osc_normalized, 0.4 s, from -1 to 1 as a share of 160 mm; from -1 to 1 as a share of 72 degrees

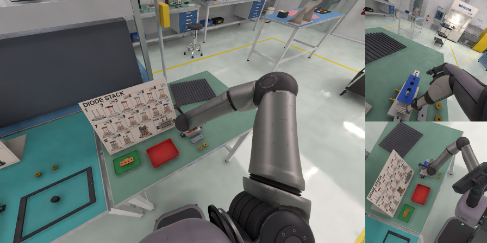R 504 -220 125, 47 0 -88, 2 -100 1, 58, tips 13 -10 103, 13 86 105, 6 36 62, -9 34 55. Base. Head -18 52. Camera 122 -25 671, 58 -19 -79, -31 -95 0

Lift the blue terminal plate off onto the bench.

[0.060, 0.015, -0.118, 0.000, 0.003, -0.034, -0.46, 0.000, 0.000, 0.000, 0.000, 0.000, 0.000, 0.000, 0.000, 0.000, 0.000, 0.000, 0.000, 0.000, 0.000, 0.000, 0.000, 0.000]
